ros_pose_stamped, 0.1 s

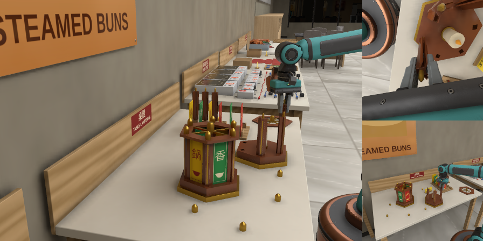R 490 165 199, 0 0 -100, 83 55 0, 17. Camera 417 1602 580, 32 -90 -29, -94 -33 0
pose: {position: {x: 0.4896, y: 0.1645, z: 0.1990}, orientation: {x: -0.474, y: -0.881, z: -0.001, w: 0.002}}
gripper: {position: 0.0170}

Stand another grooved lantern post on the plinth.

pose: {position: {x: 0.4892, y: 0.1651, z: 0.1909}, orientation: {x: -0.474, y: -0.881, z: -0.001, w: 0.002}}
gripper: {position: 0.0000}
